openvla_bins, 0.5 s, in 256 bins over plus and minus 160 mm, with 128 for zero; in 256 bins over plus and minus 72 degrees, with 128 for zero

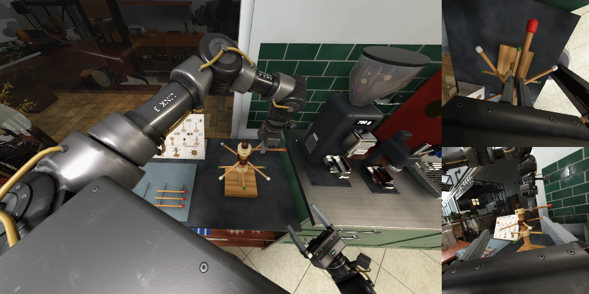R 267 234 484, -52 -78 36, 85 -40 35, 110. L 186 10 656, -9 66 75, -3 75 -66, 9. Base. Camera 1610, 0 -66 -75

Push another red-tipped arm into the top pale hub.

128 128 128 128 128 128 255 128 128 128 128 128 128 69 128 128 128
